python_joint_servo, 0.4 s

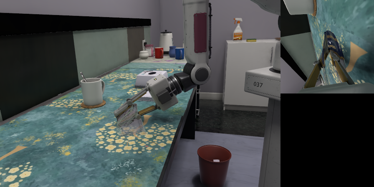R joints 17 56 126 0 -67 90, 613 -184 27, 86 -27 -43, -41 13 -90, 25. Camera 868 456 300, -43 -85 -28, -88 46 -4
arm.servo_j([0.298, 0.976, 2.207, 0.004, -1.163, 1.574])
arm.gripper.move(0.025)

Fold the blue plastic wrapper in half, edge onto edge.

arm.servo_j([0.298, 0.882, 2.269, 0.003, -1.078, 1.576])
arm.gripper.move(0.048)
